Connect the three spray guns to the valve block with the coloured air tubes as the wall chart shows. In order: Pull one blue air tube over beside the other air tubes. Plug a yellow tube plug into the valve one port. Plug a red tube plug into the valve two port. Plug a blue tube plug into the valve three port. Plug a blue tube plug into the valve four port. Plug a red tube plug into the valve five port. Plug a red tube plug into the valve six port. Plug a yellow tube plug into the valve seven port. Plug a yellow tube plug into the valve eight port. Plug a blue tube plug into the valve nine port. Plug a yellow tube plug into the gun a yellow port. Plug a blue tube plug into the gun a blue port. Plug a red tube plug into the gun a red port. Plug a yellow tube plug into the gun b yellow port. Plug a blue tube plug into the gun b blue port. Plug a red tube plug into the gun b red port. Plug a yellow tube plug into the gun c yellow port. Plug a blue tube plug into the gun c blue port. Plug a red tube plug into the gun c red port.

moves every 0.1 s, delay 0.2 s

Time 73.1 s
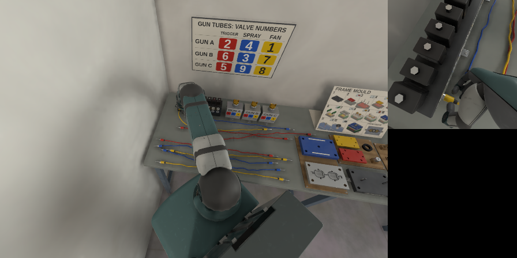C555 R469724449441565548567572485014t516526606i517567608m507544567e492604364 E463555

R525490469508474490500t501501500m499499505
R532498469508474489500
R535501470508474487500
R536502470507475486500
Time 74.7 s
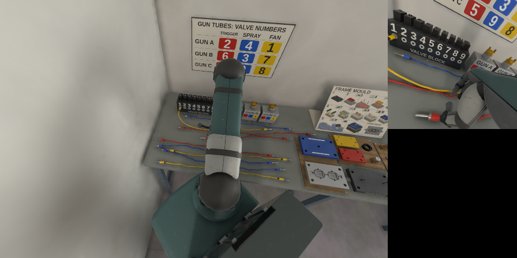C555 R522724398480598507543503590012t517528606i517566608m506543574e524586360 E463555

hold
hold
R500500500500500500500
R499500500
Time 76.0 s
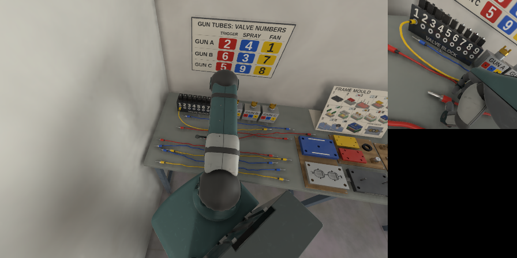C555 R516737395484598506533499595012t517528606i517566608m506543574e519598364 E463555

hold
hold
Rt500504500i500495500
hold
Rt500504500i501495500
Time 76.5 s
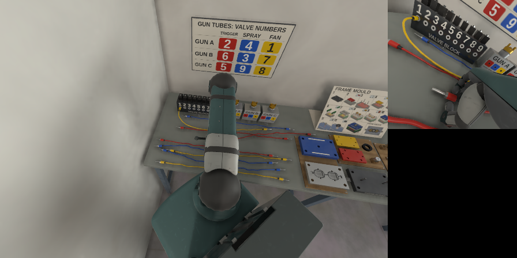C555 R516739395484598506532500595012t517528606i517566608m506543574e519600365 E463555

Ri501494500
Rt500502500i501494500
Rt500502500i500494500
Rt500499499i500498498
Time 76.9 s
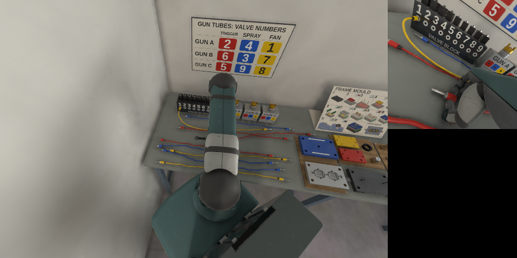C555 R516739395484598506532500595004t517532607i518560609m506543574e519600365 E463555

Rt501503498i501496497m500500498
Rt501507496i501493495m501500497
Rm501500497
Rt501508496i502492496m500500497
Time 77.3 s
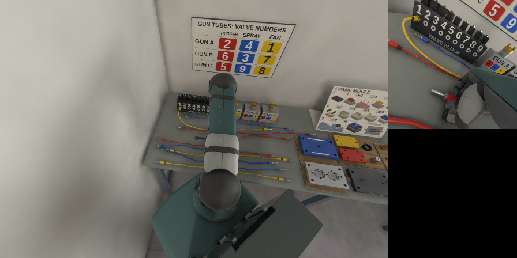C555 R516739395484598506532500595003t518532606i519557607m506543573e519600365 E463555

Rt501508497m500500497
Rm500500497
Rm500500497
hold
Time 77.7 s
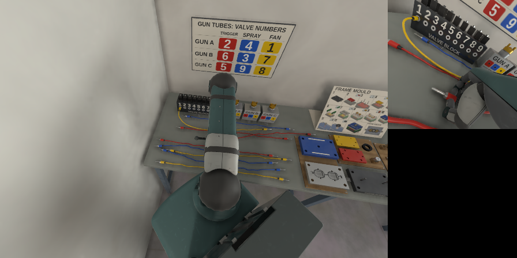C555 R516739395484598506532500595001t518534606i520557607m506543569e519600365 E463555

Rm500500497
hold
Rm500500497
hold
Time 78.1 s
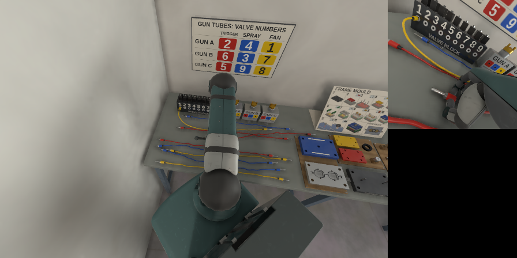C555 R516739395484598506532500595001t518534606i520557607m506544565e519600365 E463555

hold
Rm500501499
R501500500
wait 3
R500490500500501501500t501512494i501488494
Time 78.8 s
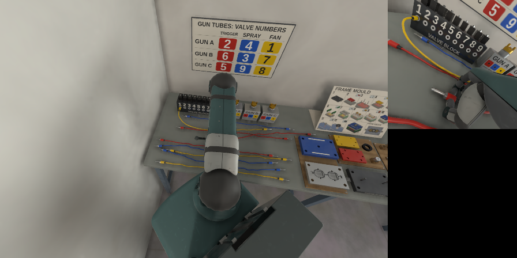C555 R516739395484598506532500595002t518534606i520557607m506544563e519600365 E463555

R500479500500502502500t501513493i501487493
R500467500498506504500t501514492i502486493m500501500
R499461501496510508500
R495464505495514512500t502514492
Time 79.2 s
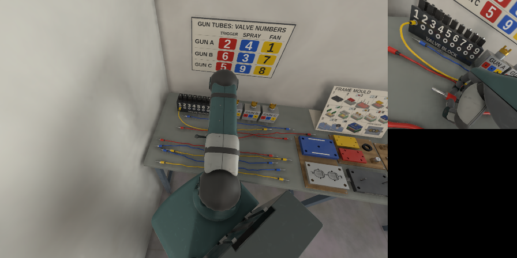C555 R516732395481598506536501593001t518534606i521556608m506545563e519592363 E463555

R489473510494517514500
R483485516493518515500
R479494520492518515500
R477499522492518514500
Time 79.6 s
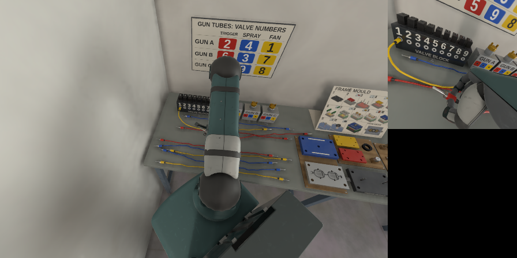C555 R511720399464593504555517582001t518534606i518557608m506545563e516580359 E463555

R477499522491518513500
R477499522491519512500
R477499522491520511500
R477499521491520510500
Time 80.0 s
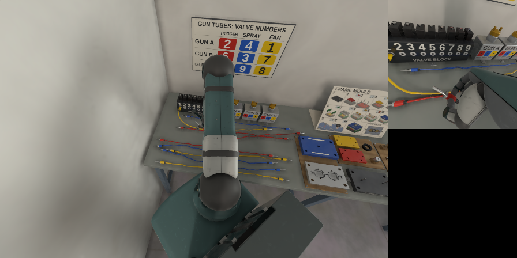C555 R501719408448585505569538561001t518534606i518557608m506545563e510580359 E463555

R477499521491520509500
R476499522491521508500
R476499522491522507500
R476499522491522506500
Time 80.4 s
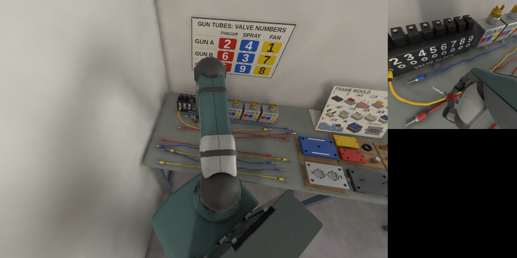C555 R491719418439579511577555533002t518534606i518557608m506545563e504583360 E463555

R477499522491522505500
R477501523491522504500
R476504524491521503500
R479514525493517502500
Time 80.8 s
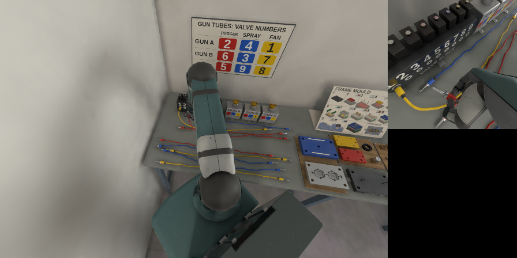C555 R481718427438576520578563500002t518534606i518557608m506545563e498590362 E463555

R483521525495513501500
R489522520497509501500
R493516514499505500500
R497508507
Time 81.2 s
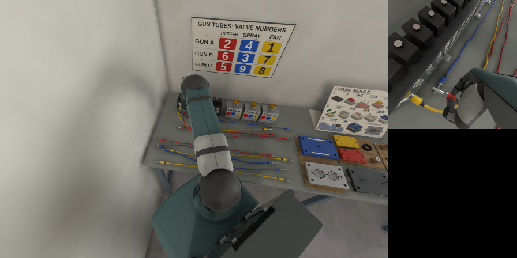C555 R474726437442577526575563479002t518534606i518557608m506545563e494605364 E463555

hold
hold
hold
R500502504497500499500
R501503508494500499500
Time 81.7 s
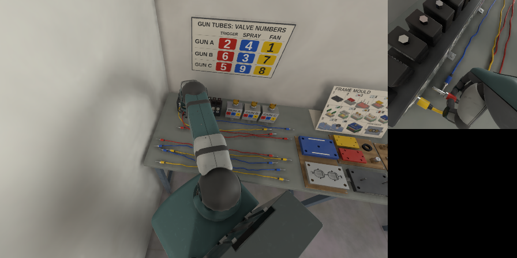C555 R473728439442577527574563478002t518534606i518557608m506545563e493609364 E463555

R502502511495500499500
R502500511
R501500507
hold
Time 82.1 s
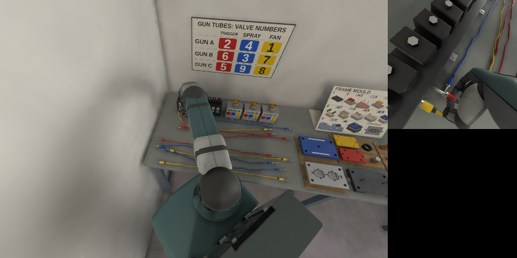C555 R474729442443579522575561475002t518534606i518557608m506545563e494617365 E463555

hold
hold
R500500500505501501500
R500500500510502502500
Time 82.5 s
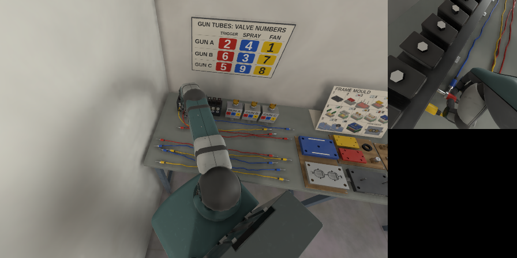C555 R474729444443579522575561475002t518534606i518557608m506545563e494618365 E463555

R499500499512502503500
R499500499511502503500
R500500499507502502500
R500500500503501501500
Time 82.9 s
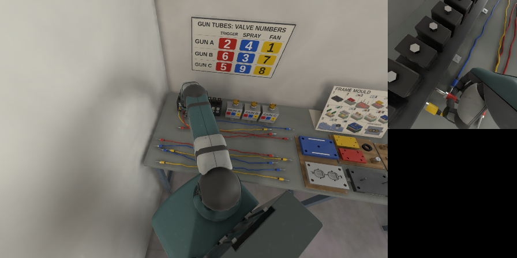C555 R473729444441574534573566481001t518534606i518557608m506545563e494610365 E463555

hold
hold
Rt501517490i504483489
R501499500t503525483i506476481
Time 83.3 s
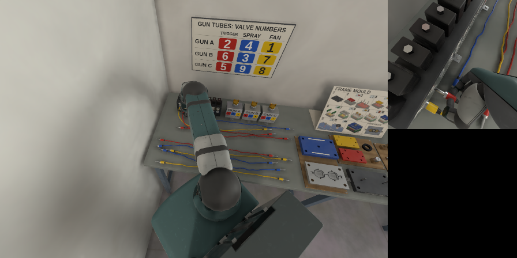C555 R473729444441571538572568483001t519534606i518557608m506545563e494609365 E463555

R501499502t503527481i506475479
R501499504t503528480i506474479
R501500505
R501500506
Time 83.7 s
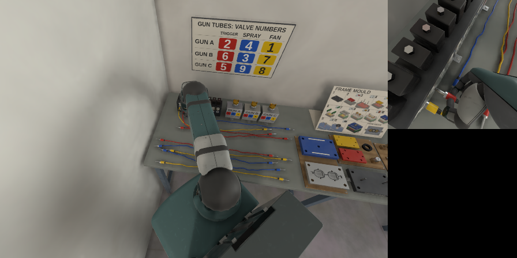C555 R473728445441572538572568484001t519535606i519556608m506545563e494610365 E463555

R500498509
R500497513
R500496516
R500496516
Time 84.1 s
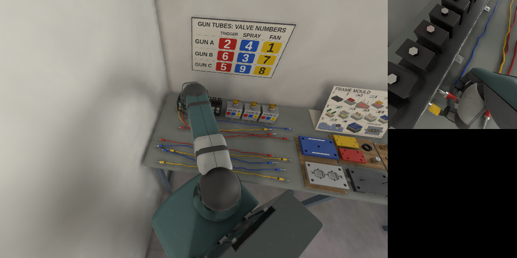C555 R474729447441572537572567483000t517535606i519557608m506545563e494612365 E463555

R500497515501500500500
R500497516
hold
hold
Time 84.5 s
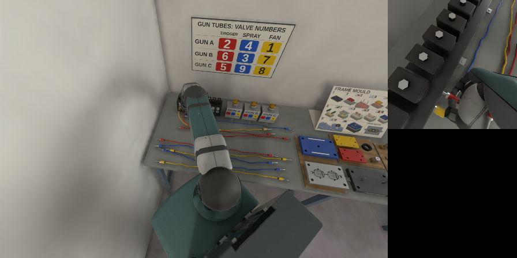C555 R474728450442572537572567482000t514536605i518557608m506545563e495616366 E463555

hold
R500496512
R500495512
hold
hold
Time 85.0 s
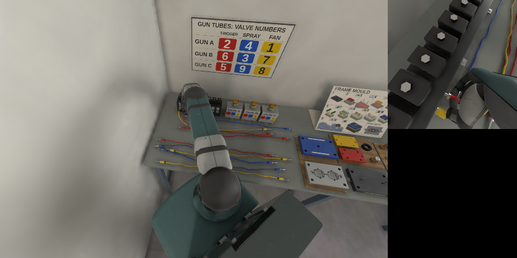C555 R474728450442572537572567482000t513537605i518557608m506545563e495616366 E463555

R500497512
R499499512
R499499512
hold
R499498512
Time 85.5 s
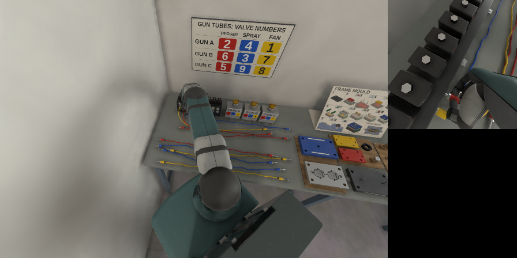C554 R474728451442572538572567482000t512537605i518557608m506545563e495616366 E463555

R499497512
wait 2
R500499505t505514492i503484490
R500501500t501500500i500499500
R500502499t500498500i500502500
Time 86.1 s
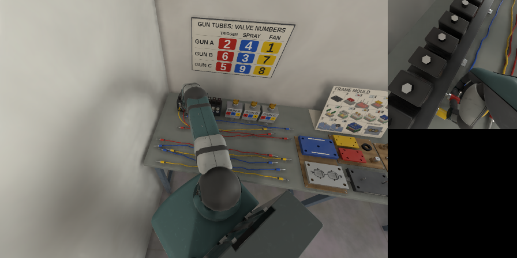C555 R474728450442572538572568483000t512536605i519557609m506545563e495615366 E463555

R500502499t499496501i499503500
R499502495t500496499i500503499
R498501490499500500500
R497500487i500501500
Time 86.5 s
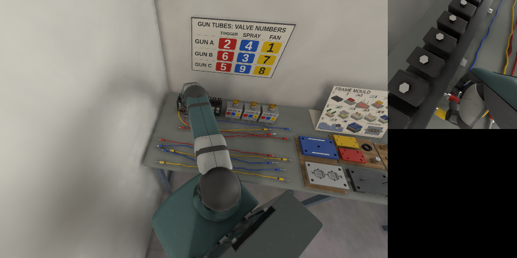C555 R474729448441572538572568483005t512532606i518560609m506545563e495613365 E463555

R498500487500499500500i499502500m500500501
R499500491t503501501i500501500m500499505
Rt504501501m500498507
Rt504501501m500498508
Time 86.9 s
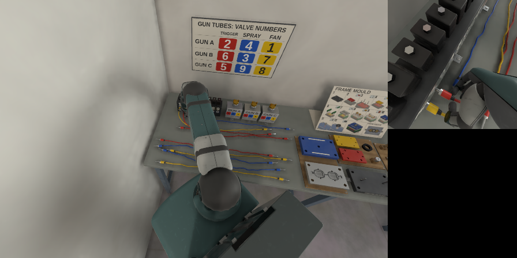C555 R474729444441572537572568484007t513531605i518563608m506545564e494609365 E463555

Rt503504501i500494500m500500507
hold
Ri500494499
Rt501502500i501494499m500500501
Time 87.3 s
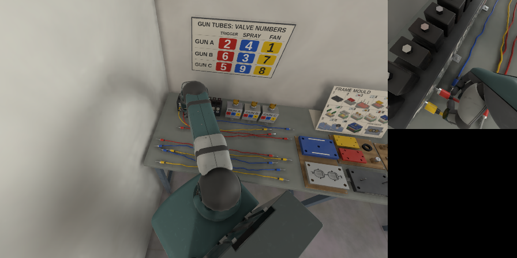C555 R473729444441572537572568484001t517534606i518558609m506544574e494609365 E463555

Rt501497500i501494500
Rt501501498i501497498
Rt501509495i502491494m500500497
Rt502517491i503486490
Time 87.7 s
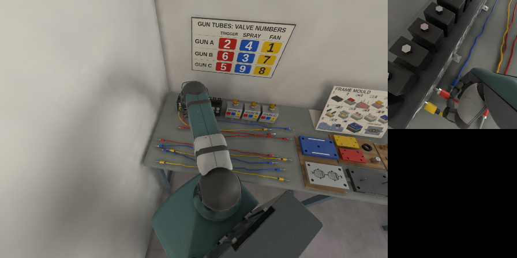C555 R474729443441572537572568484000t518533606i519554609m507544574e494609365 E463555

Rt502518490i503485489m500500497
Ri503485490m500500497
R499499501m500500497
R499498506t502516491m500500497
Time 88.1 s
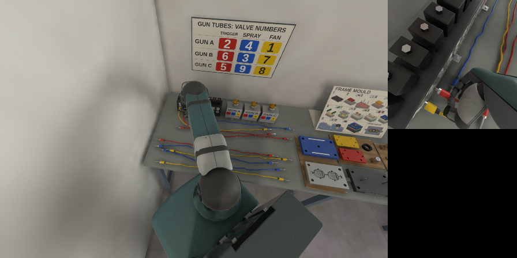C555 R473729443441572537572568484000t518537605i519553607m507544571e494609365 E463555

R499497510m500500497
R499497514
R500496517t503516491i504484490m500500497
R501496519
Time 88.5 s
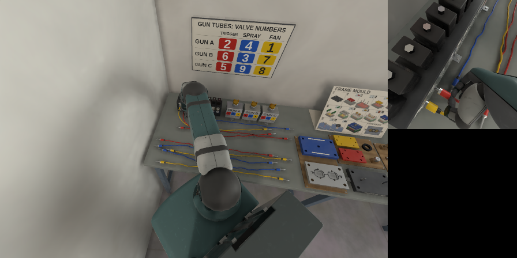C555 R473729445441572537572567483000t517537605i519554607m507544567e494611366 E463555

R501495521m500500497
hold
R499496512
Rt503516491i504483489m500501499
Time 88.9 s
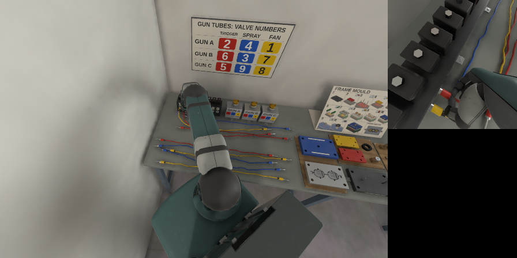C555 R474728448441572537572567483000t517538605i519554608m507544564e494613366 E463555

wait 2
R500497514
hold
R500498510
R500499504
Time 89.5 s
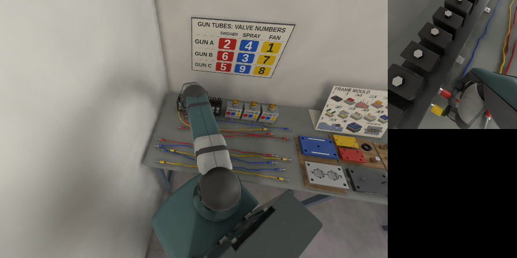C554 R474728448441572537572567483000t517538605i519554608m507545563e494613366 E463555

R500500499
R500501495
R500501494
hold
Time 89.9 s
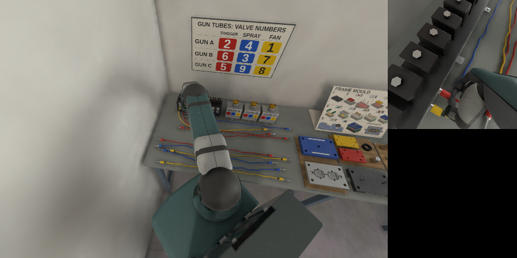C555 R474728446441571538572568483000t517538606i519554608m507545563e494611365 E463555

R499501496
hold
R500501496500500500500
R500501497t502515491i503485490m500500501
R500501499t501506496i501496495m500499505
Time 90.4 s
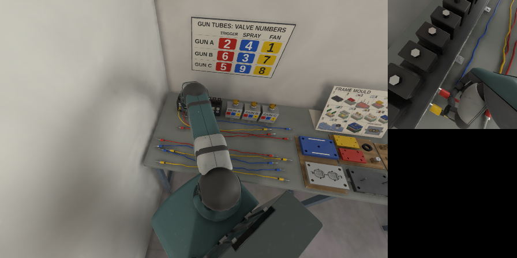C555 R473728446441571538572568484000t518537606i519554608m507545563e494611364 E463555

R501501500t500495500i499508499m500499509
Rt499491502i498512500m499501508
R503497497t499489503i498512501m499500507
R507489492t499493501i499507501m500499503
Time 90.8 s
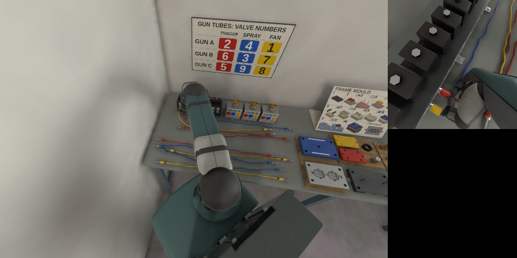C555 R474729446441572537572568484004t518533606i518560607m507544571e494611365 E463555

R510480484502495499500t500498499i500501500m500500501
R509473476505487497500m500500501
R507476476507479496500
R507487483508476494500
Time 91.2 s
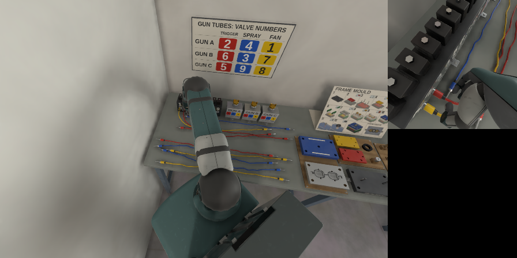C555 R477721440439571535574567492013t517527607i517566608m506544574e496598363 E463555

R508498492509475493500
R509504497509474492500
R510506499509474491500
R510507499509475490500
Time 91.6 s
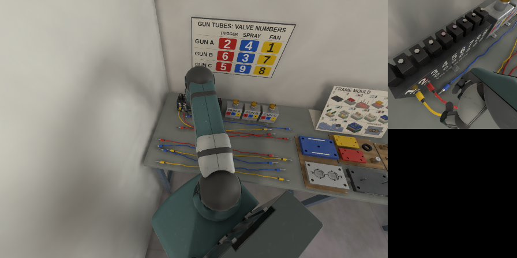C555 R480719435436574522577558528012t517527606i517566608m506544574e499592362 E463555

R509507500510476489500
R509507500510476489500
R510506499509476488500
R510506499509476487500
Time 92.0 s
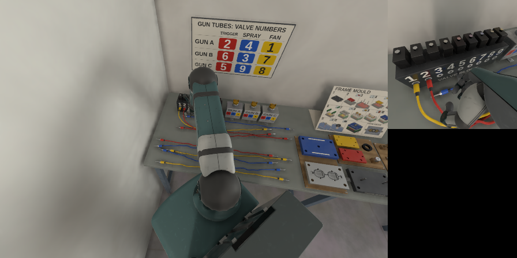C555 R484722434443581510568540561012t517527606i517566608m506544575e501594363 E463555

R509507499509477486500
R509507500509477486500
R509506500509478486500
R508505500509480486500
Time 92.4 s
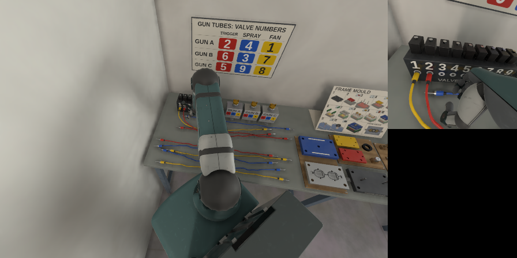C555 R489725434457590504549519585012t517527606i517566608m506544575e503596364 E463555

R507505499508483487500
R505504499506487490500
R503502499503492494500
R501501500
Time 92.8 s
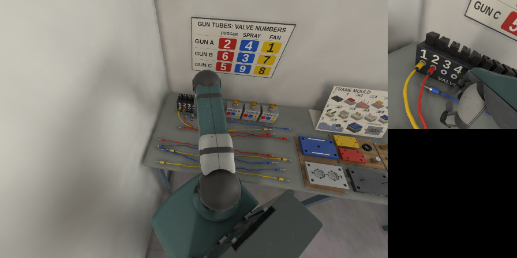C555 R492727434473596506528502596012t517527606i517566608m506544575e504597364 E463555

hold
R500500500500500500500
hold
R499500502500497498500
R497502504501491493500
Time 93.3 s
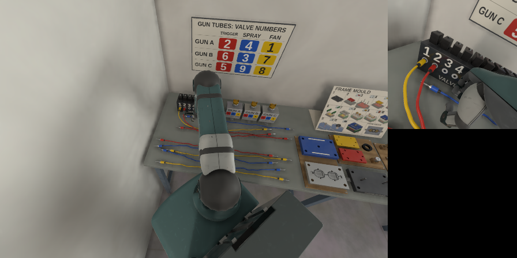C555 R493728433476597506525500597012t517527606i517566608m506544575e504598364 E463555

R495504506501486490500
R494504506501484488500
R495504506501484488500
R495504506501484489500
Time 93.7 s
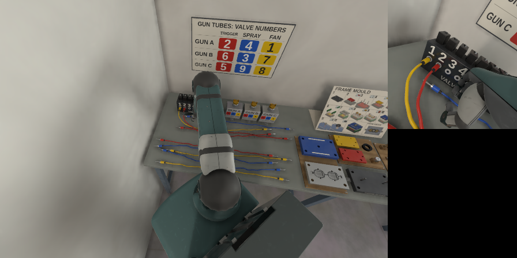C555 R492729435485599504511497599012t517527606i517566608m506544575e503600365 E463555

R495504507501485489500
R494504507502485489500
R494505506502484489500
R494504506502484488500
